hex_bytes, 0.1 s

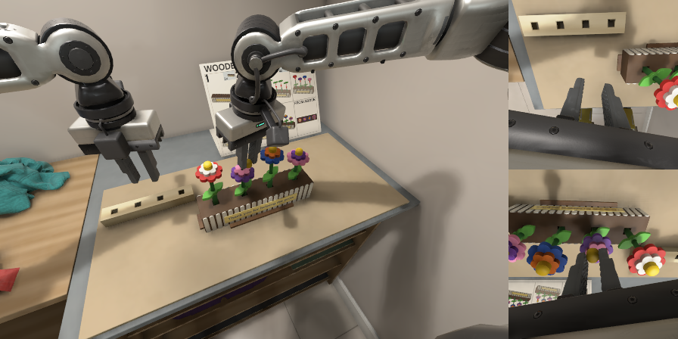R -14 274 314, -9 99 12, -80 0 -61, 17. L -210 274 270, 0 100 0, 99 0 13, 26. Base. Head -13 44. Camera 1285, 0 69 72, 100 0 0

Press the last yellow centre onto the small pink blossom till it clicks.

7C680C826800800800FFF800800800800800800C42800800800800800
